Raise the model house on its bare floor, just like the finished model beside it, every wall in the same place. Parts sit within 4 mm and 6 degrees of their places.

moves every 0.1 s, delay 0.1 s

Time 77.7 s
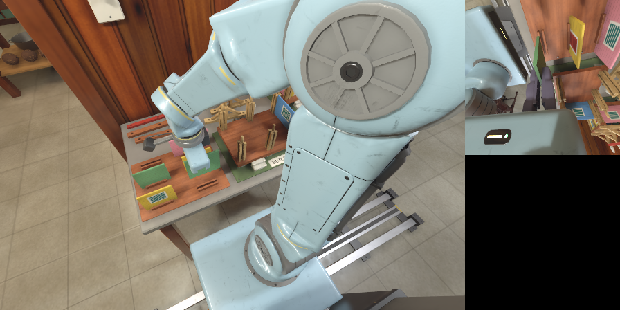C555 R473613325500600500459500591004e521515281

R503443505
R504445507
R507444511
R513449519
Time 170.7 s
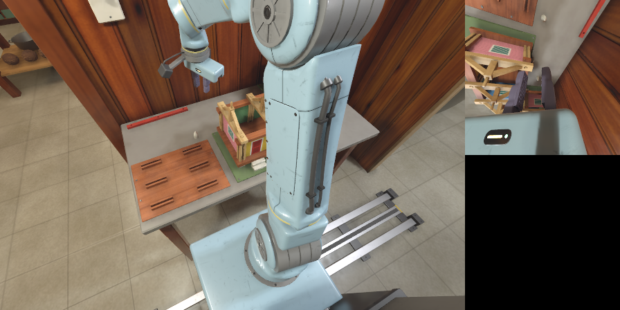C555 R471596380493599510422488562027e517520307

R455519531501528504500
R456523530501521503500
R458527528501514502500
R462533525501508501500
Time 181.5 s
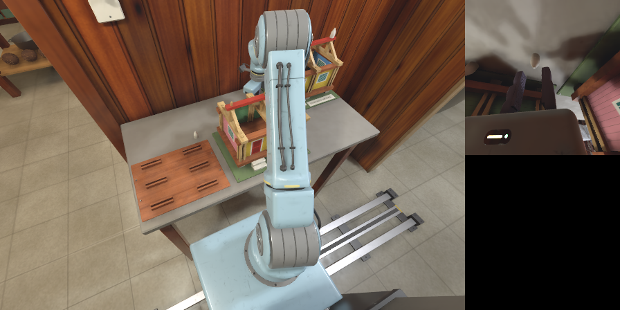C555 R523644425500600500558500581028e523551355

R500500500
hold
hold
R500510499500501501500
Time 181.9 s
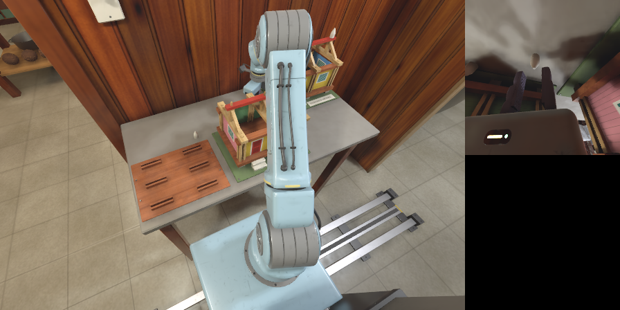C555 R523644425500600500558500581028e523551355

R499521499500501501497
R499526499
R498521499500500500493
R499513498
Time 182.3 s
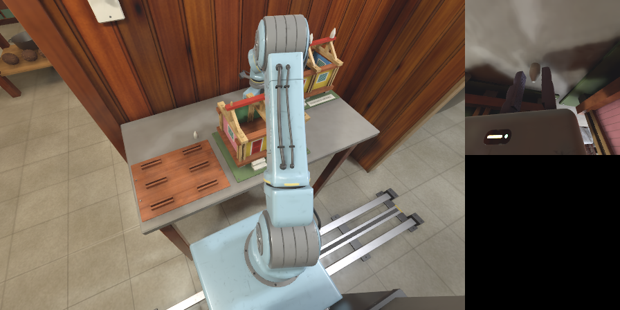C555 R523653424499600500559501581028e523554357

R498505497
hold
hold
R500499500500500500479
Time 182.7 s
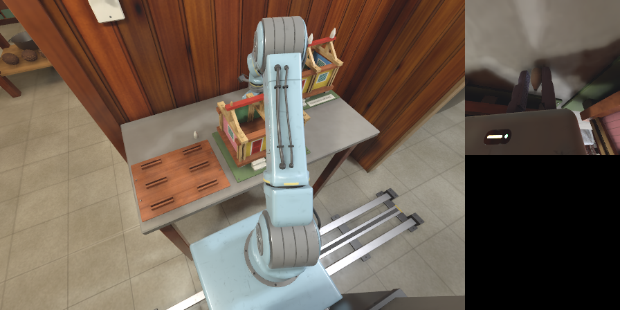C555 R522655423499600500559501581021e523555358

hold
R500500500
hold
hold
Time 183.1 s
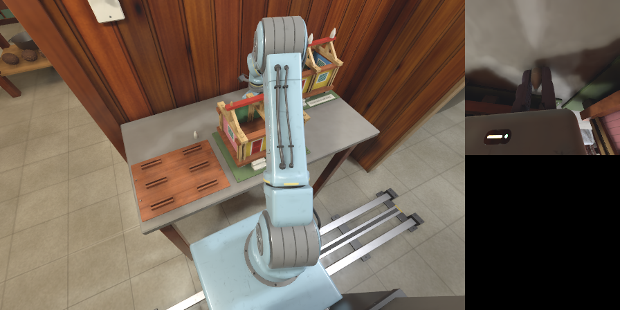C555 R522655423499600500559501581016e523555358

hold
R500490500
R500478500
R501464499
R502455499
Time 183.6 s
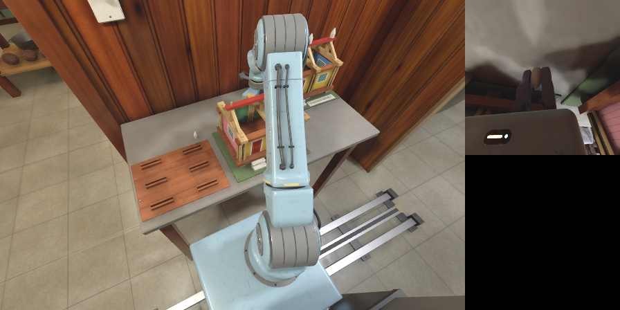C555 R522650423499600500559501581016e523553356

R502447498
R502445497
R504446494e505479479
R507446491
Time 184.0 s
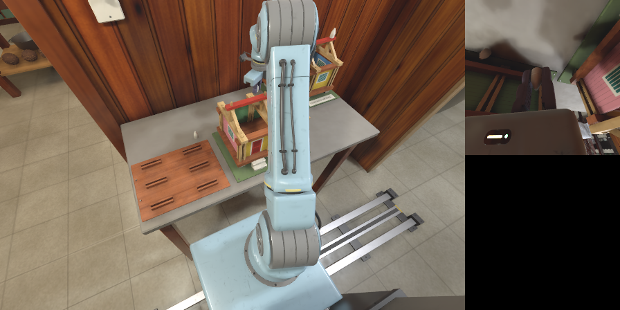C555 R523629422499600500559501581016e523544348

R513450483500500500500
R519456475
R526462466
R529469461
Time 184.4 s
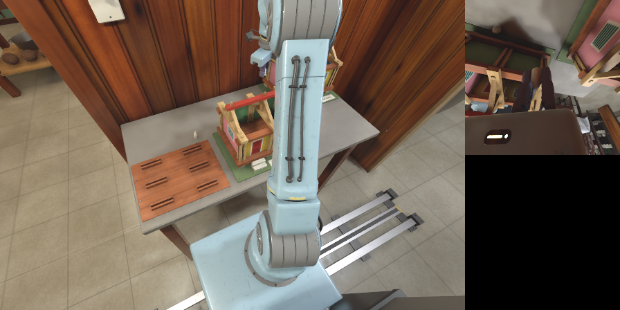C555 R529607415499600500559500581016e526534337

R531475459
R531478458500499500500
R530484460
R524494468
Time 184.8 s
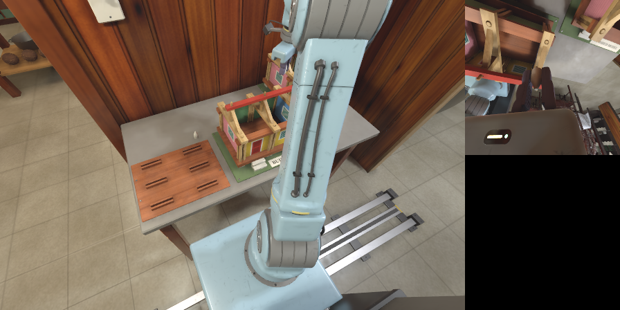C555 R542595398499600501558500581016e530524319

R515504480
R505509492
hold
R500503501
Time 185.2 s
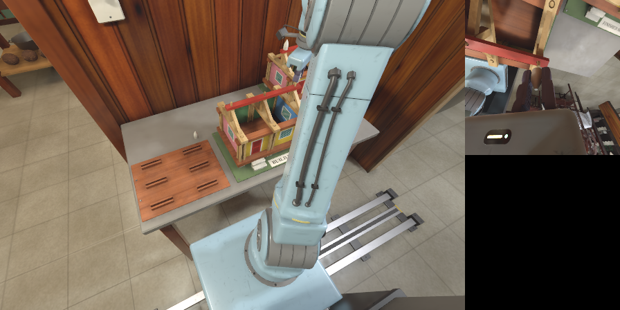C555 R548595388499600500558500582016e531521312

hold
hold
hold
hold
hold
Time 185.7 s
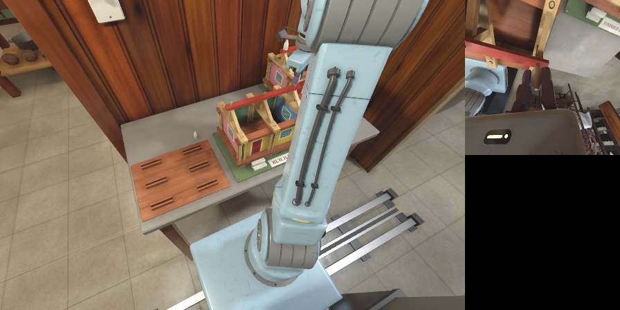C555 R548596388499600500558500582016e531521312

R500501499
R500503499
R500504500
R500504500
R500503500
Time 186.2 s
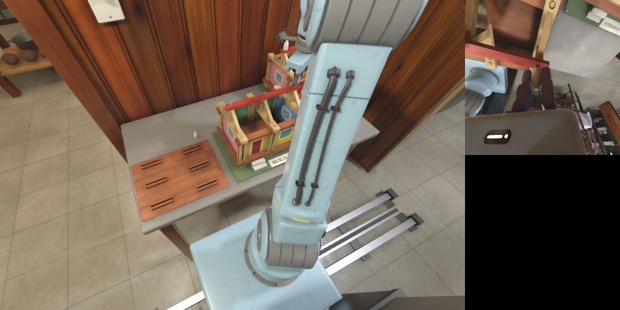C555 R548597388499600500558500582016e531521312

R500505500
R500506500
R500506500
R500505500
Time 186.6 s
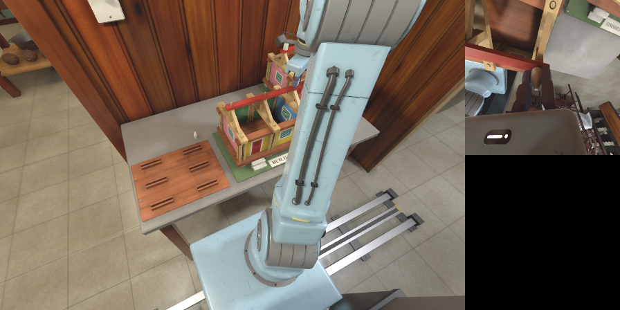C555 R548599388499600500558500582016e531522313

R500504500
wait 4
R500501500
hold
hold
R500501500500500499510
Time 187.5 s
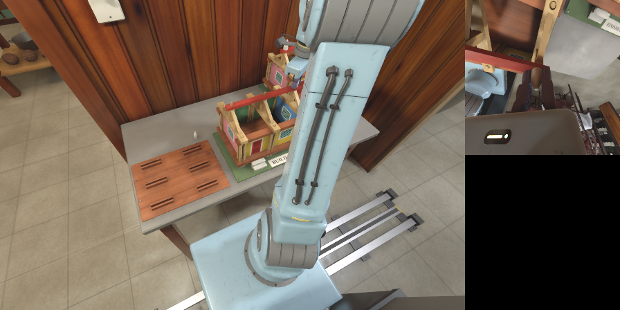C555 R548601388499600500558500582016e531522314

R500501500500500499509
R500501500500500500500
hold
R500500501
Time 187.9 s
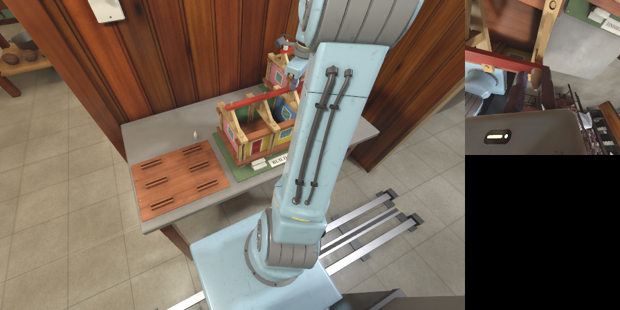C555 R548601388500600500558500582025e531522314

R501500502
R502494502
R501484501
R499470501500501500500
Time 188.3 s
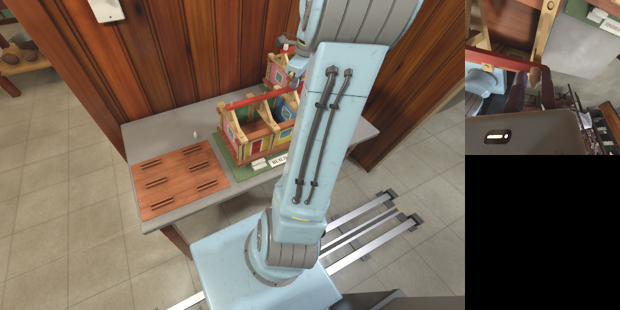C555 R549599389500600500558500581025e531522314

R496457501499502499500
R485456503496505497503
R469465506492510494500
R455478509489514491500
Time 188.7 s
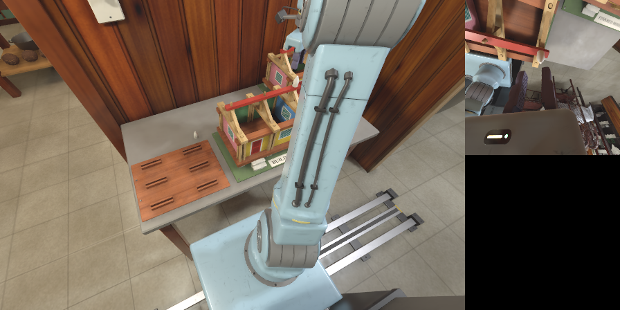C555 R544582390503600496562501578027e530521312

R447491510487517489500e481514531
R443498511486519489500
R443500512486519489500
R448508510488516490500
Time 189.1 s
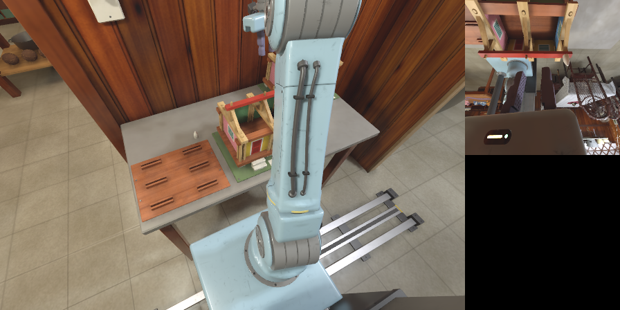C555 R522577394514596475581504559028e522526323

R458527508490513492500
R474541505493509494500
R484548502496505497500
R490550501498502498500
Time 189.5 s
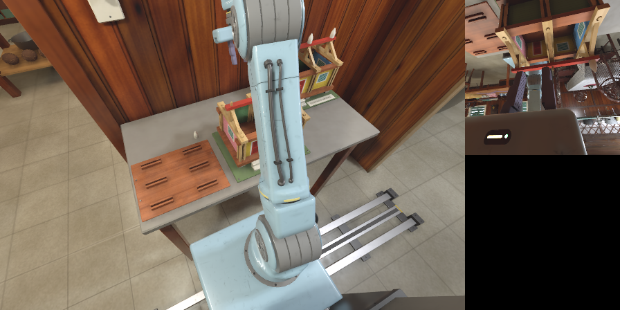C555 R506590397519590460590501544028e511536337

R494549501499502499500
R495548501
R497546501500501500500
R498547501e498512514
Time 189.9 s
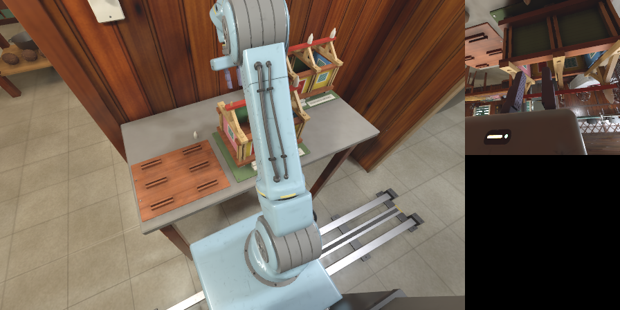C555 R504611398519589458591500542028e507541342

R498546501499500500500e499514515
R499545500
R499545500500500500500
R500540500
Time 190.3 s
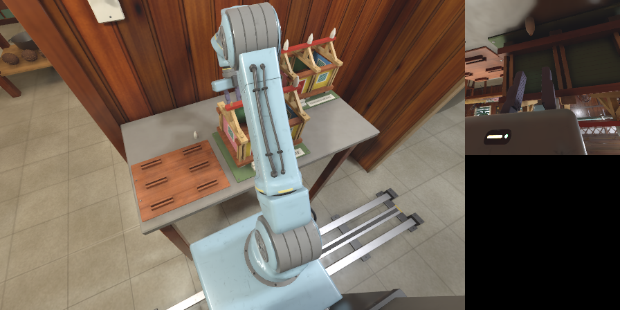C555 R503631398519588457591500541028e506547348

R500532500
R500521500
R500510500
R500502500
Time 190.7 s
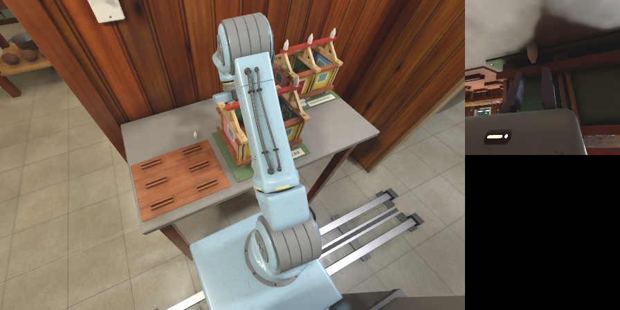C555 R503643398519588457591500541028e504553353

hold
hold
R500511499
R499521499500500500497
R499524499
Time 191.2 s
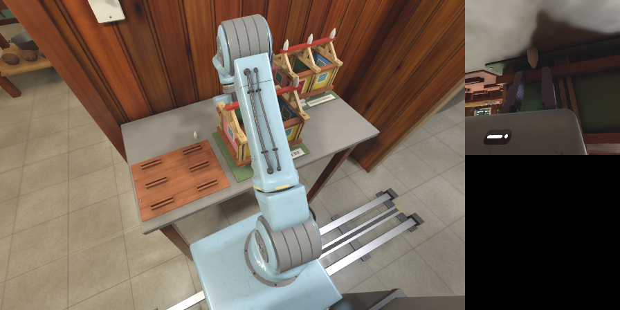C555 R503647398519588457591500541028e504553354

R499521499500501500494e501510508
R498513499
R497505499
hold
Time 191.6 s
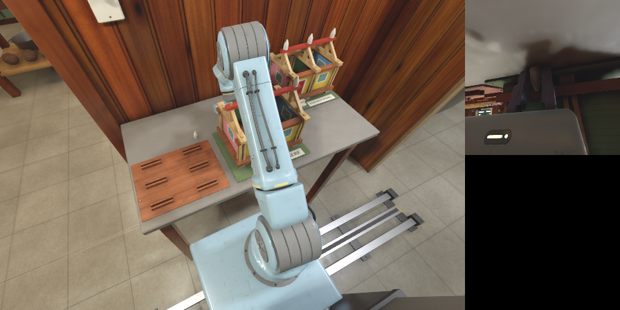C555 R502654397519588457592500540022e504558357

hold
R500500500500499500478
hold
R500500500500500500500
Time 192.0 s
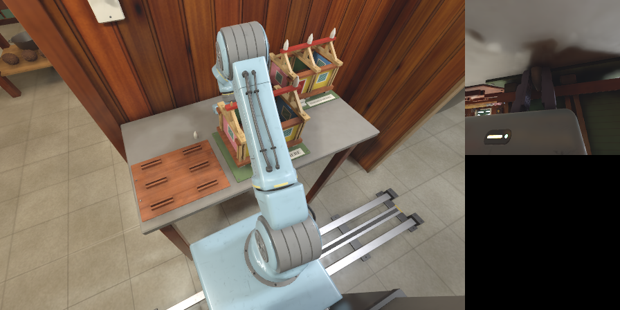C555 R502654397519588457591500541016e503558357

hold
hold
hold
R500489500
R500477500
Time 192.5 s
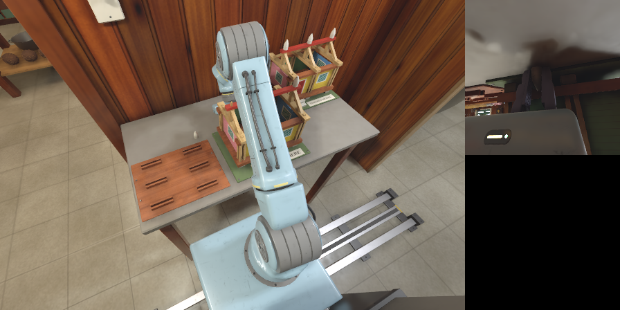C555 R502654397519588457591500541016e503558357

R500462500
R500453500
R500446499
R501446499
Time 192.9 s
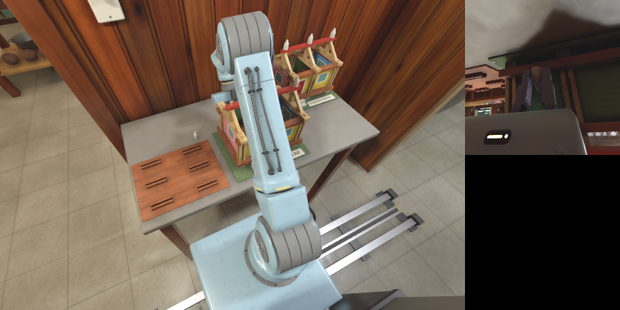C555 R502639397519588457591500541016e504550351

R501443499e509480483
R501443499
R503443499
R503444498
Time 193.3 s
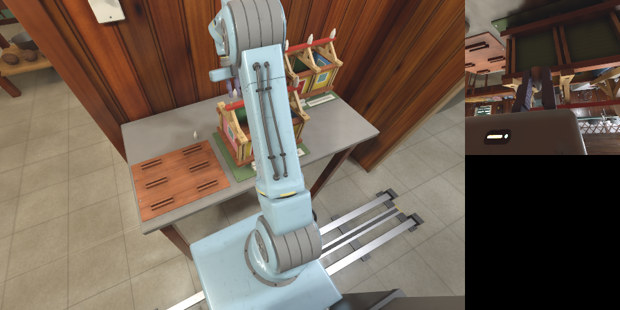C555 R502615397519588457591500541016e507542343

R504444496
R506445494
R512449488500500500500
R521458481
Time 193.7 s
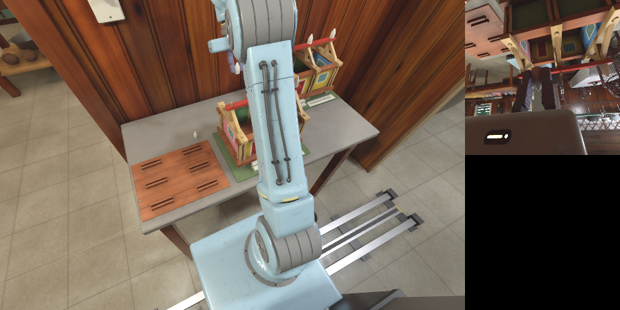C555 R504590395519588457591500541016e509536337

R532475471
R539494464
R535512467
R525524477
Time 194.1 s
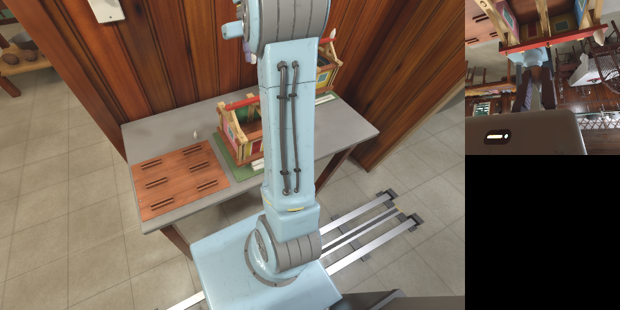C555 R517579383519588457591500541016e515527324

R515531487
R507530493
R501524498e503502504
R500516500
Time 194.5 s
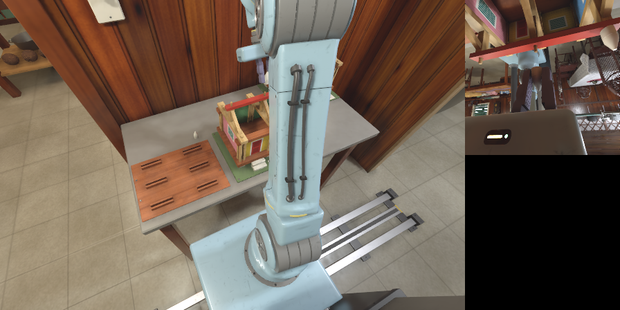C555 R524591376519588457591500541016e518524319

R500508501
R499503500
hold
hold
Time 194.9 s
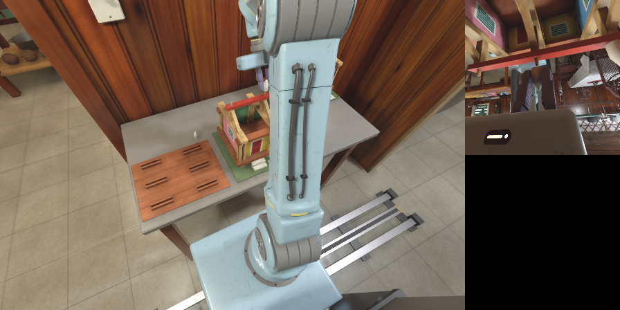C555 R524595376519588457591500541016e519525320

R501501501500499500500
hold
R501503500
R500503500
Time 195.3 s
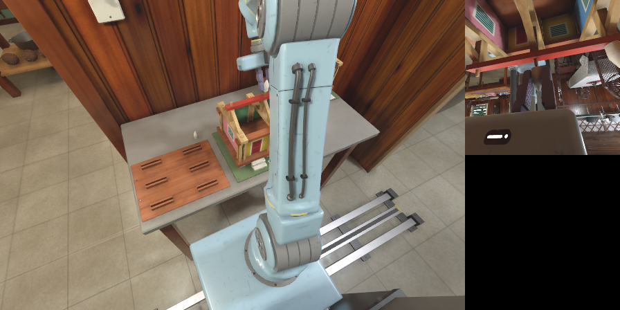C555 R524595376519588457591500542016e518525320

R500503500
R500504500
R500505500
R500506500
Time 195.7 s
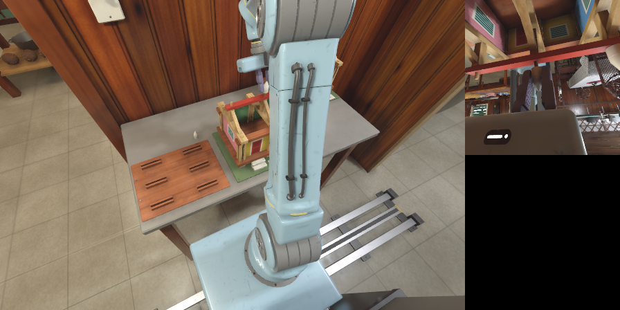C555 R524597376519588457591500542016e518525321

R500507500
R500506500
R500503500
hold
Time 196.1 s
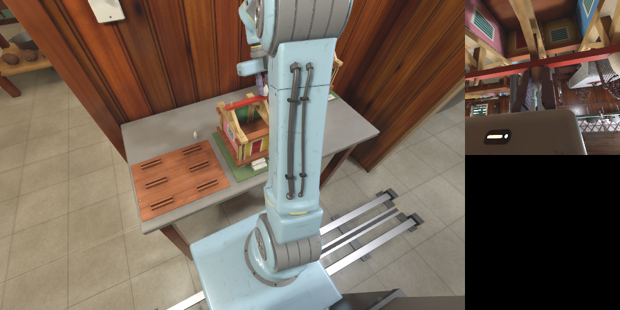C555 R524600376519588457591500542016e518526322

hold
R500501500500500500510
R500501500500500500509
hold
hold
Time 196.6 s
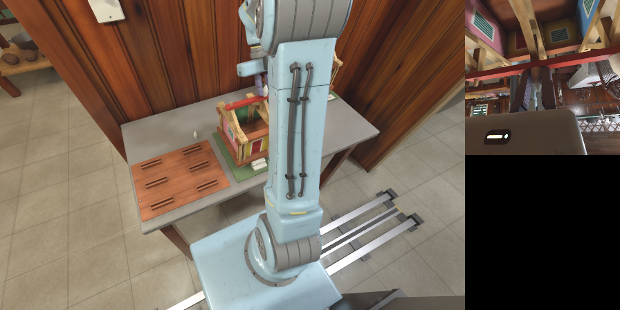C555 R524600376519588457591500542022e518526322

R501500500
R502499501
R503493501
R501482501
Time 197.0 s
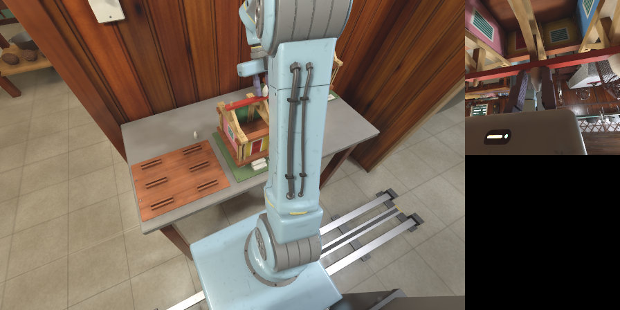C555 R525600376519588457591500542025e518526322

R498468500
R493455500
R479454501501500501503
R460467503502500501503
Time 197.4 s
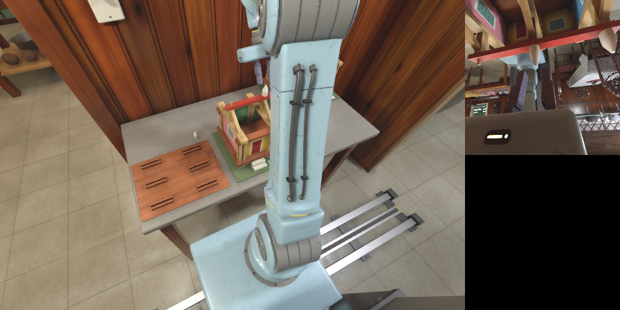C555 R524587376519588458591500542025e519524319

R445483505502500501500
R437494505502500501500
R436499504503500501500
R434500504503500501500
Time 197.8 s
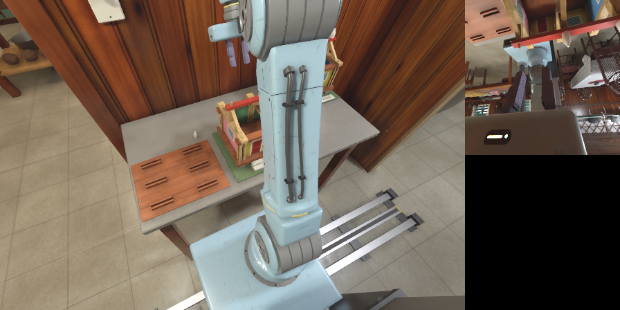C555 R503577378518590460591500542028e512525319

R437506505503500501500
R444517504502500502500
R456531503502500501500e482512512
R472544502
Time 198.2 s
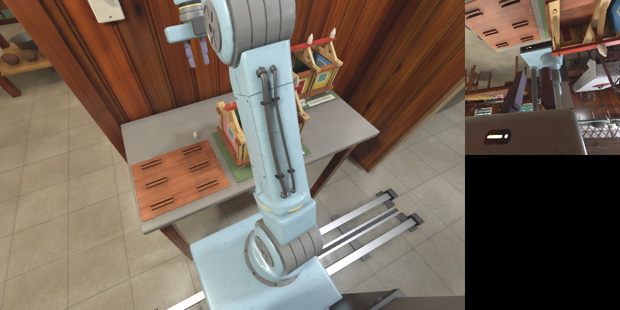C555 R477580380516592464591500542028e502530324

R485553502501500501500
R491555501
R495552501
R496551500
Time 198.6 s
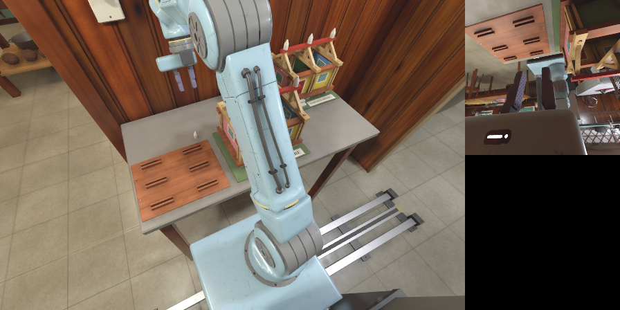C555 R468601381516592465591500542028e496534328

R497550500
R498548500
R499548501e493514515
R499547500e494515516
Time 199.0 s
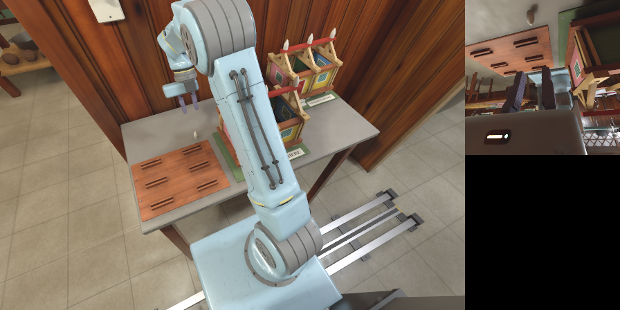C555 R466623381516592465591500542028e492540334

R499542500
R499535500
R500523500
R501509500
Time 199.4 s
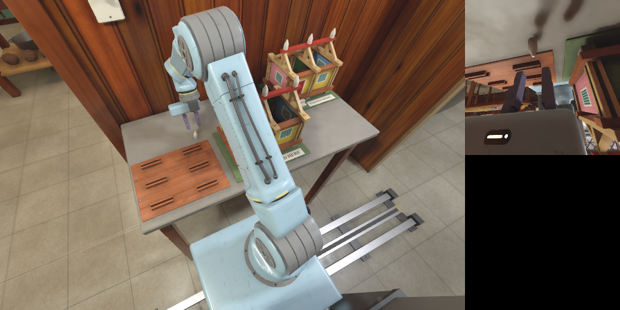C555 R466641381516592465591500542028e489546340

hold
hold
hold
hold
R499511500500501500500
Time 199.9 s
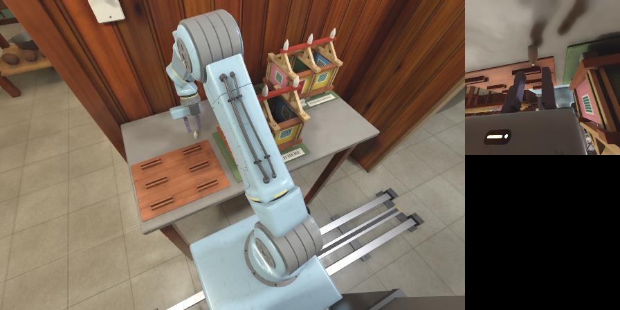C555 R466644381515593466591500542028e488547341

R498521500501501500497
R498526500
R499522500500500500495e488512504
R498513499e489508500
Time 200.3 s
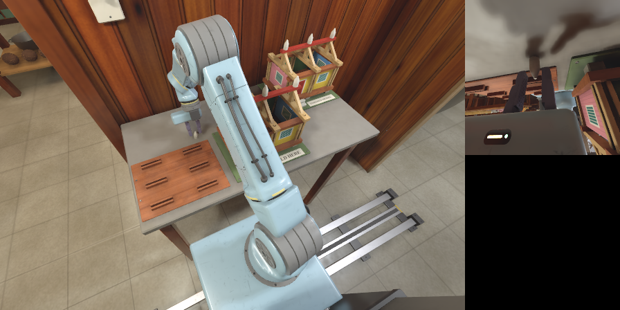C555 R465651381515593466591500541025e486551343

R496504499
R498500499
hold
R500499500500500500479
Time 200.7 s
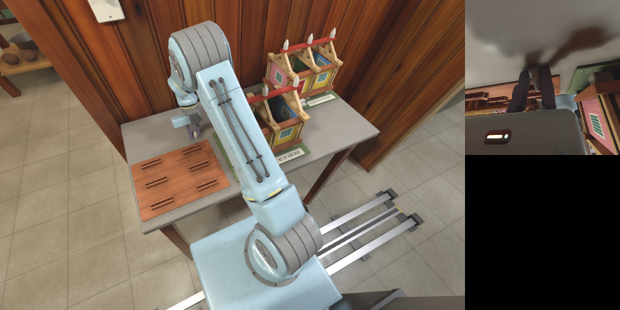C555 R464654381515593466591500541021e483553343

R500499500
R500500500
hold
hold
